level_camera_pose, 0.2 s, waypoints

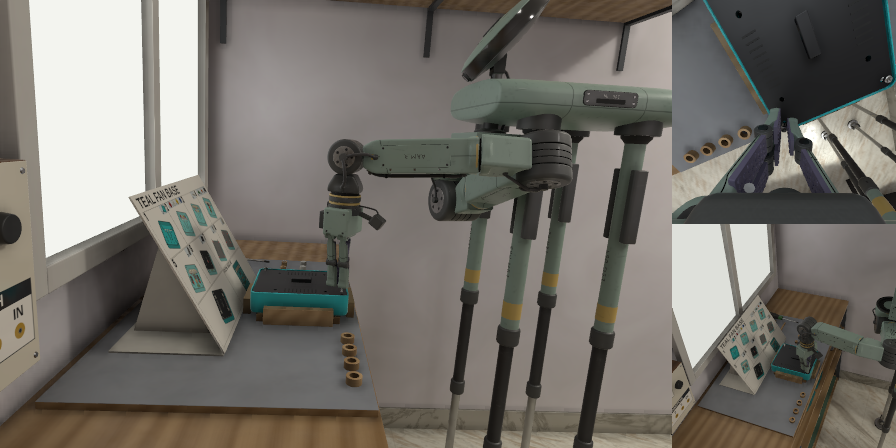R 24 279 882, 0 100 0, 40 0 92, 7. Base. Camera 1144, 1 19 98, 100 -6 0
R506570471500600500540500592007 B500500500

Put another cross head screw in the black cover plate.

R506571471499600500540500591000
